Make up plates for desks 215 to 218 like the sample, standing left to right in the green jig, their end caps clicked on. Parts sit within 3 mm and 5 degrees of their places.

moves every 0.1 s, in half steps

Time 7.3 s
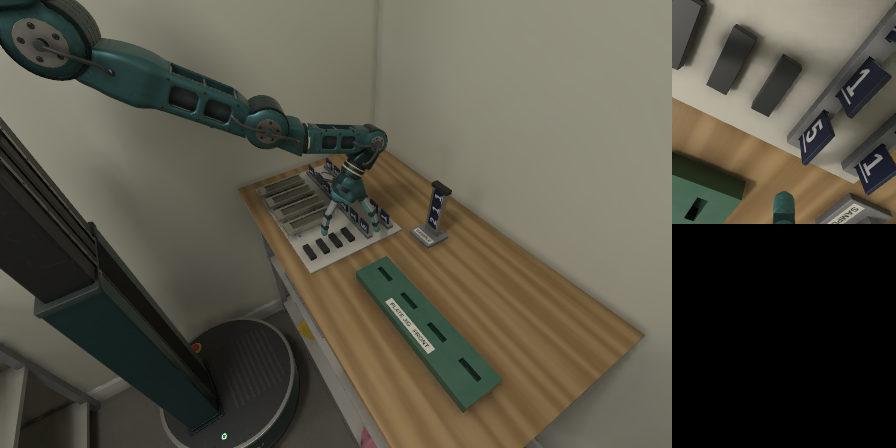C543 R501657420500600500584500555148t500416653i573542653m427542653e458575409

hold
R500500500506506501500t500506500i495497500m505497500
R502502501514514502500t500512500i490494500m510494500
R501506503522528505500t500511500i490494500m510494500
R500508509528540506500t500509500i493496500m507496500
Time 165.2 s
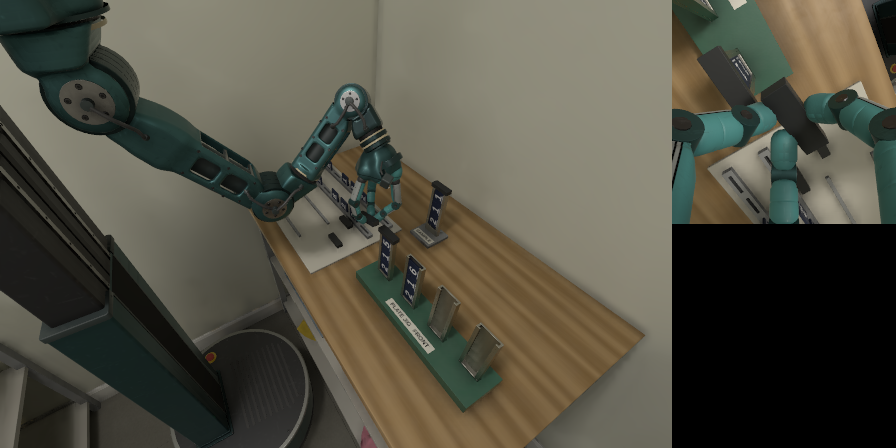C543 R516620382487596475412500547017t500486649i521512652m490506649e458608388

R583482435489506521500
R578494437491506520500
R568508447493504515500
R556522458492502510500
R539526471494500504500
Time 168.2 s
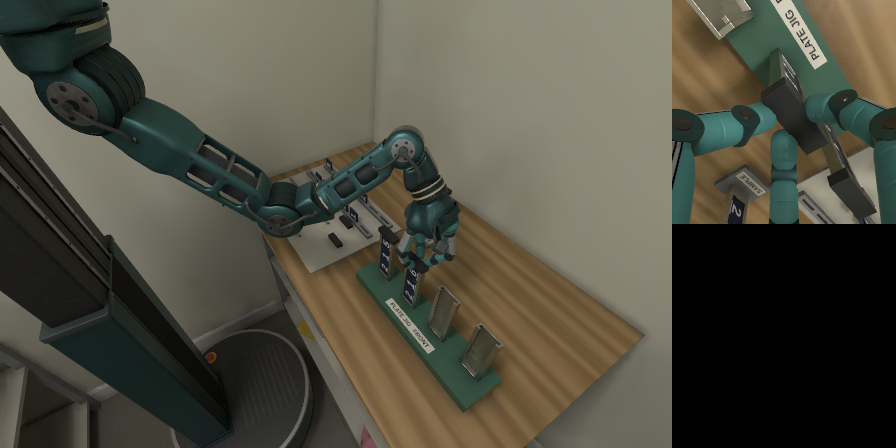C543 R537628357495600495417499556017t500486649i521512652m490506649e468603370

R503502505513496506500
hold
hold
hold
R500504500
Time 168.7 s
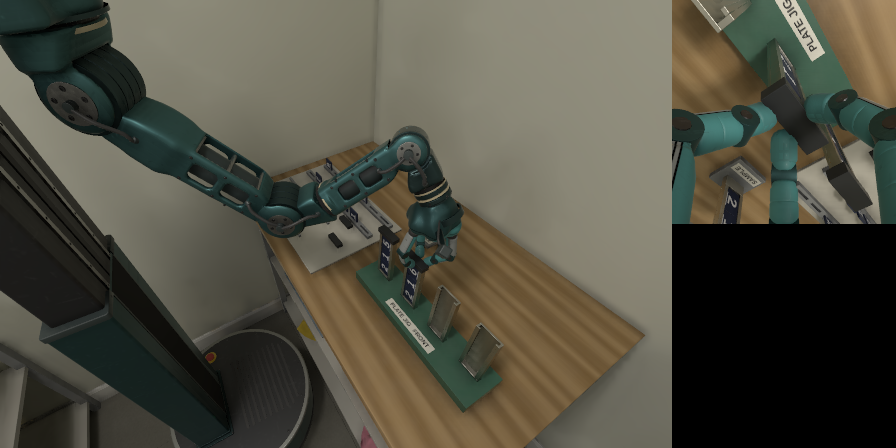C543 R537629358493600499416495554017t500486649i521512652m490506649e469602369

R500508500502500501500
R500508500
R500508500
hold
hold
hold
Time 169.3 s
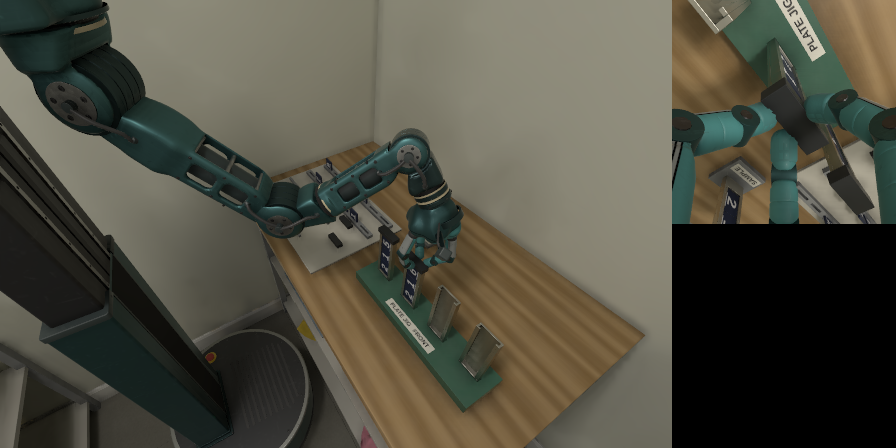C543 R537630358493600500416494554017t500486649i521512652m490506648e469602368

R500496500
R500488500
R500488500
R500492500
hold
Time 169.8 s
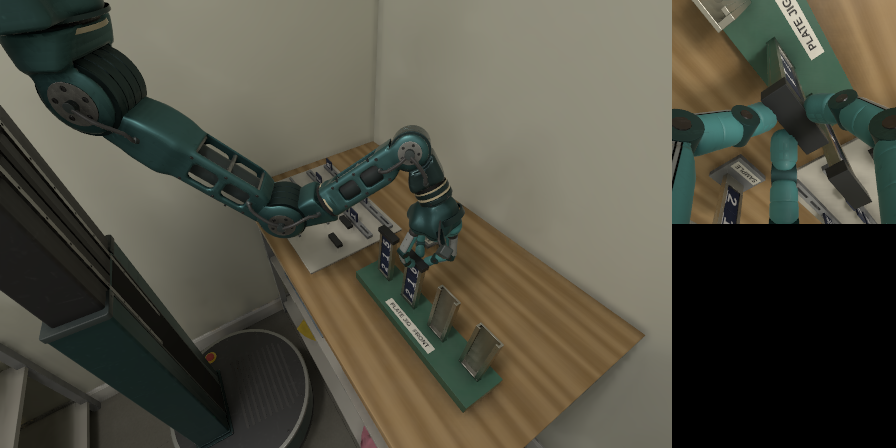C543 R537628358492600500416494554017t500486649i521512652m490506649e469602368

hold
hold
hold
R500504500t500503498i484491492m506496496
R500508500t500495501i492496497m497502501
Rt500487503i503501500m487507503
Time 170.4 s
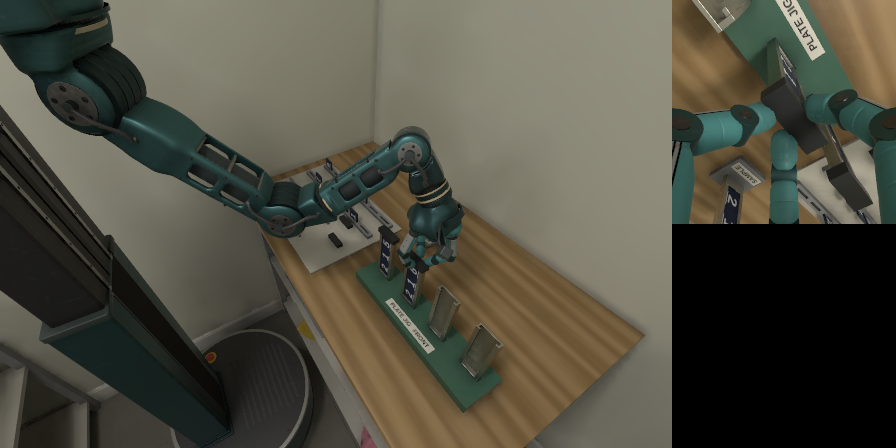C543 R538629358493600500416494554018t500484650i521512652m489506649e469602368

Rt500485503i506504500m484509503
R500496500t500486502i507504500m484509503
R500494500t500493501m492505502
R500486500t500498500i502501500m497502500
R498476499t500501500
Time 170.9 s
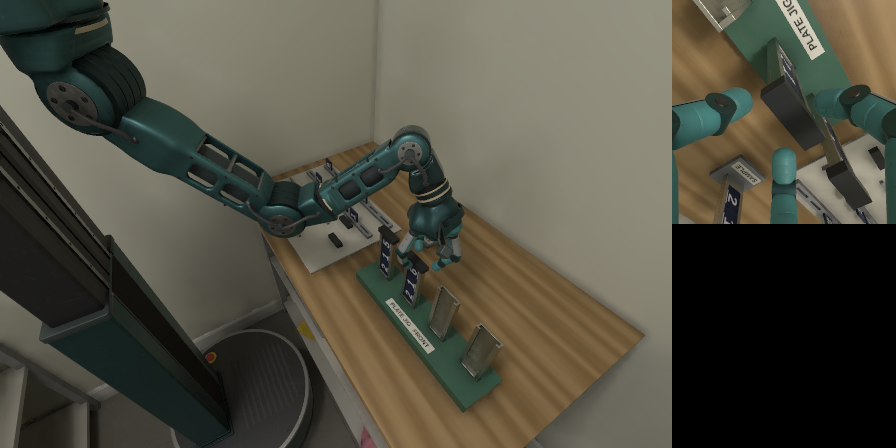C543 R538628358493600500416494554047t500468653i527516652m472516653e469601368

R500470500m501500500
R500472500
R500482500
hold
hold
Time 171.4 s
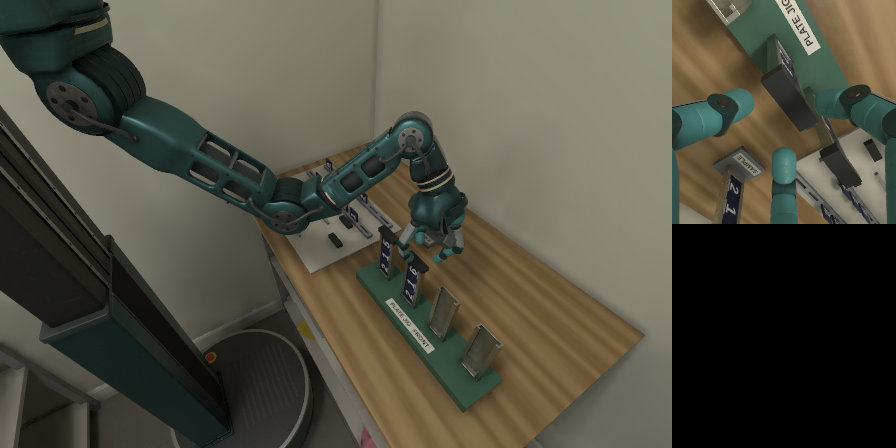C543 R537622358493600500416494554046t500469652i527516652m473516653e471599368

hold
R494496523t500505500i496498500m505497500
R487490551
R482488580499498497500t500505500i496498500m505497500
R478488598t500503500i496498500
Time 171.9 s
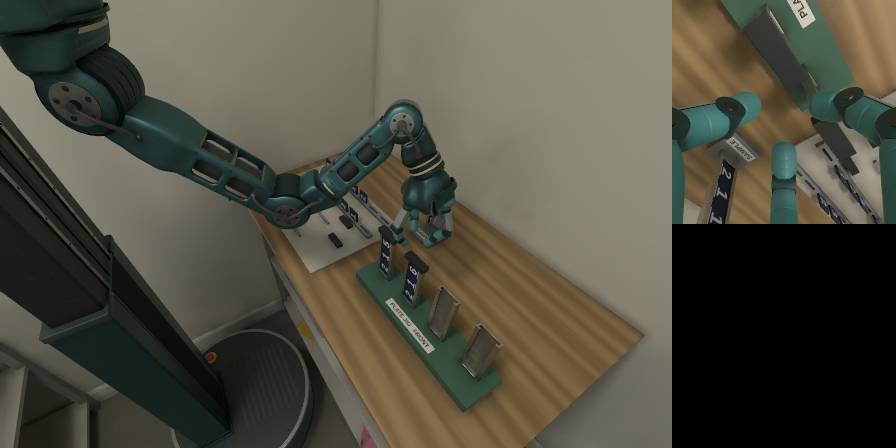C543 R535620370494600499416495554036t500474652i523514652m478513653e470600373

R475494607501498498500t500504499i496497499m505497498
R474502609501498498500t500501500i499499500m501500500
R475516607501498498500i499500500
R476526604501498498500
R475534606501498498500
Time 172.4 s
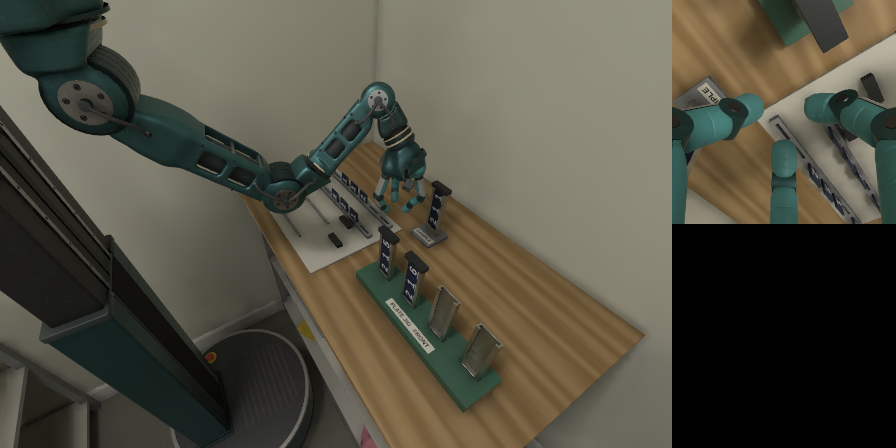C543 R528624398496600499415497552032t500476652i521512652m479512653e465602388

R475538606501498498500
R476538604501498498500
R476538602501498498500
R478538604501498498500
R478538604503498499500
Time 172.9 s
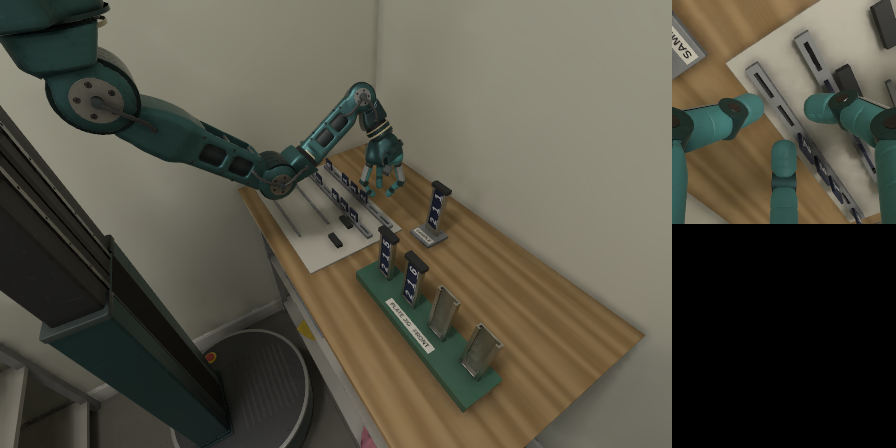C543 R522634425498600499414498551032t500476652i521512652m479512653e458603400

R476536604503498497500
R474538603501498496500
R477538600
R479542594501498498500
R483548575
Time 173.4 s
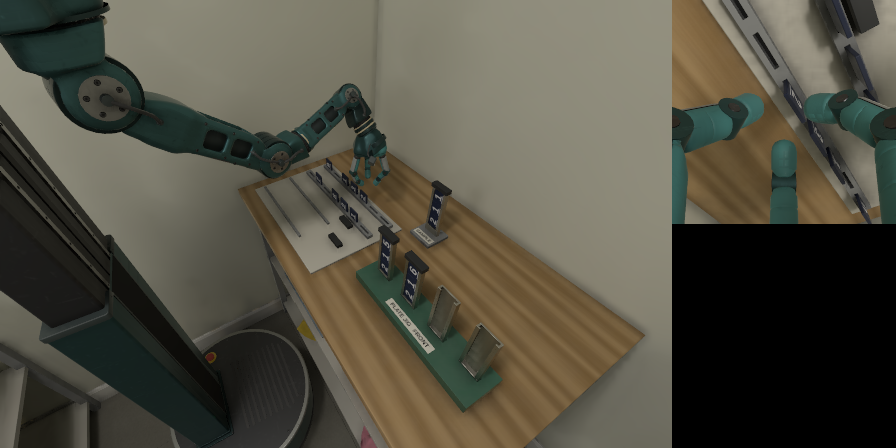C543 R517643449499600499413500550032t500476652i521512652m479512653e455598413

R487552552
R492546529
R498536512
R499522504
R500508500501498498500
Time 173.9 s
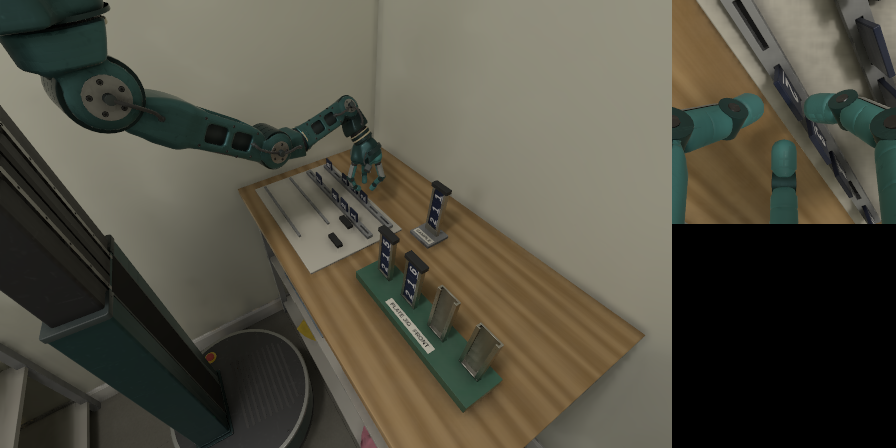C543 R515654457500600500413500549032t500476652i521512652m479512653e454594418

hold
hold
R501514498t500503500i498499500m503498500
R501530498t500505500i497498500m505497500
R503536499t500505500i496498500
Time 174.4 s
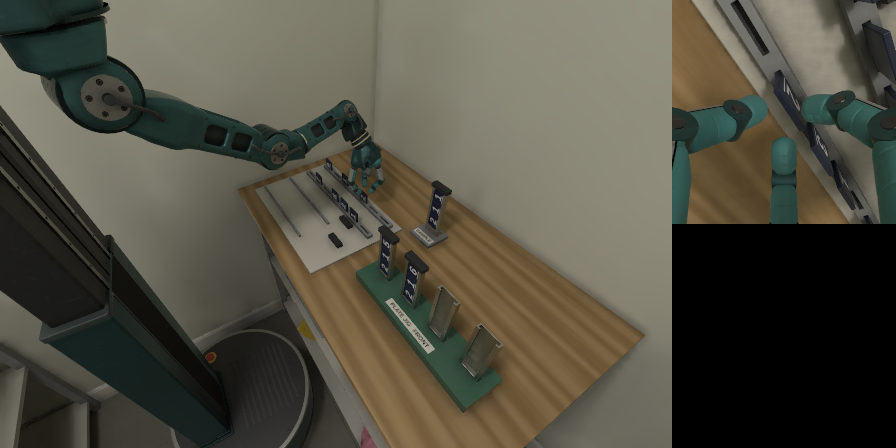C543 R515657457500600500413500548027t500478652i520511652m481511653e454595418

R502532501t500505500i496498500m505497500
R500524500t500505500i496498500m505497500
R500516500t500505500i496498500m505497500
Rt500505500i496498500m505497499
Rt500505500i496498500m505497499
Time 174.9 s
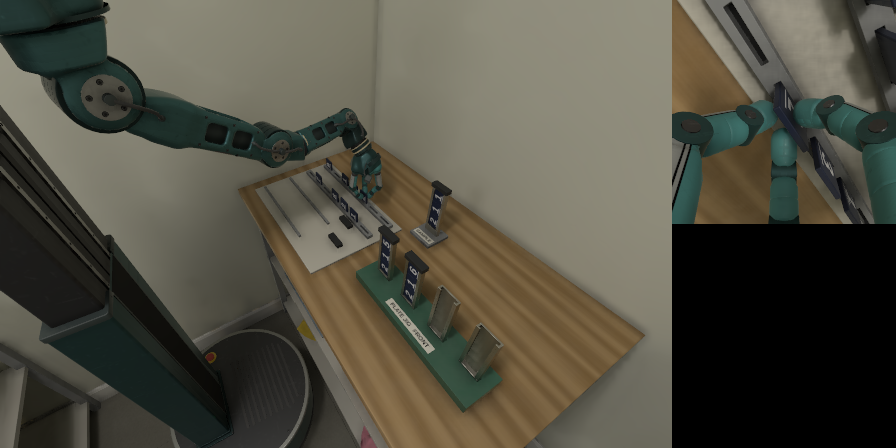C543 R515663457500600500413500548011t500487652i514508652m489506652e455594418

Rt500505500i496498500m505497500
Rt500505500i496498500
Rt500505500i501500500m499500500
Rt500506499m499500499
Rt500504498i494496497m506496497
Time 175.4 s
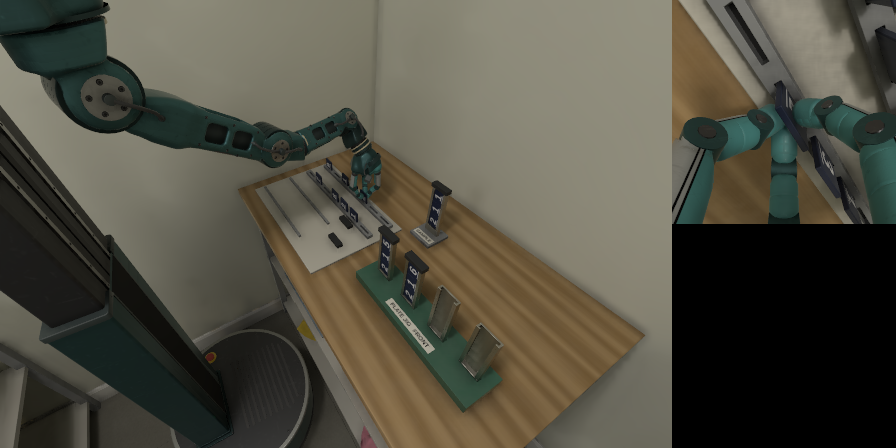C543 R515663457500600500413500548006t500493653i514508653m491505652e455594418

Rt500506496i487493494m512493494
R500496500t500508494i483490491m516491491
R500476500t500509494
R502452494
R505428479
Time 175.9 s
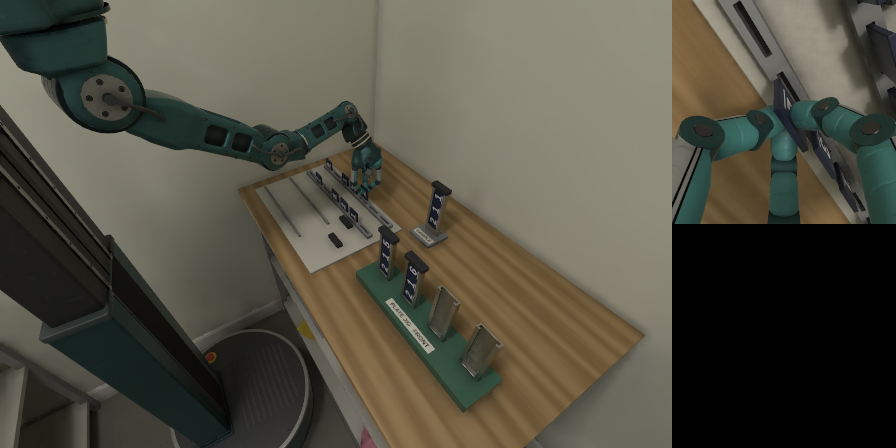C543 R515656456501600500413501548002t500493652i511507652m494504652e454595417

R510418457497500501500t500509495
R517426430496500501500
R524444411494502500500
R525456399494502500500
R528460398494500500500
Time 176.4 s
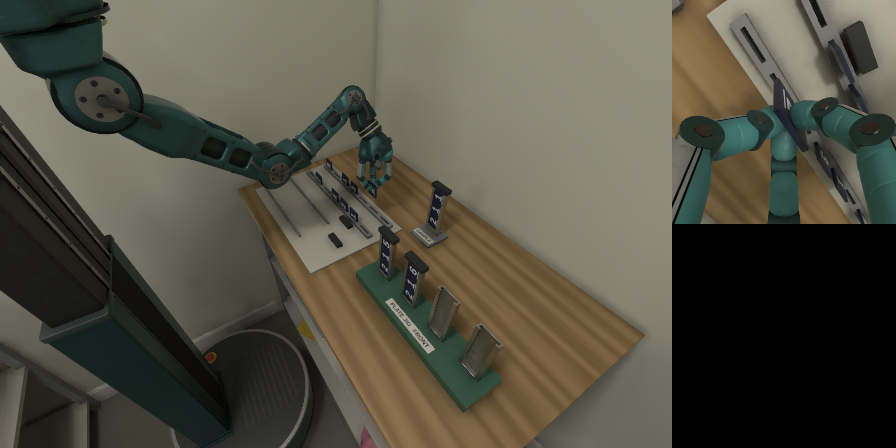C543 R521639435501600496413503549002t500493652i511507652m494504652e455601408

R526462397494500500500
R525460399494500500500
R525462399492500499500
R527460399491500501500
R527460399
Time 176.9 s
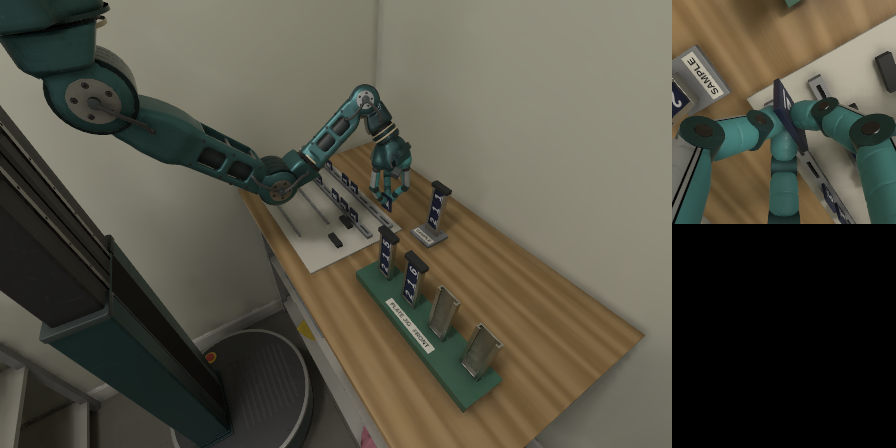C543 R527630411501600491413505549002t500493652i511507652m494504652e459604397

R527460399494500500500
R527462399m514492491
R527460399494500500500i486492492
R525460399492500499500
R526462397492502497500
